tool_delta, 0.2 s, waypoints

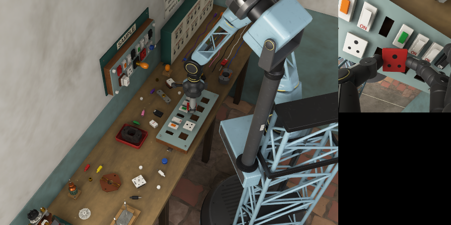R 121 1453 1252, 0 100 -1, 3 1 100, 38, tips 0 -32 175, 30 95 176, 0 29 177, -30 95 176. Camera 2347, 1 77 64, 100 -1 0

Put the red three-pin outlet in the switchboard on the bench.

R473518508499500533485t500524492i500500500m500465486r500500500
